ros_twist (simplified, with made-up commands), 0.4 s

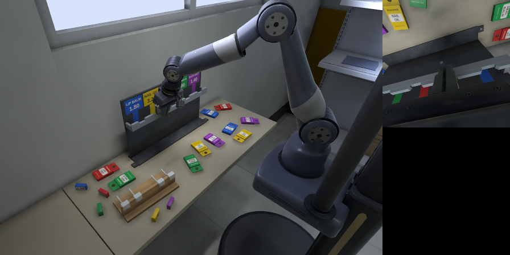R 565 226 216, 32 -1 -95, 0 100 -1, 4. Base. Camera -53 747 737, 54 -60 -59, -73 -68 2

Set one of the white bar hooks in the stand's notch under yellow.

twist: {linear: {x: 0.005, y: 0.001, z: -0.057}, angular: {x: -0.03, y: 0.01, z: 0.00}}
gripper: {position: 0.000}
cmd_vel: {linear: {x: 0.000, y: 0.000}, angular: {z: 0.000}}
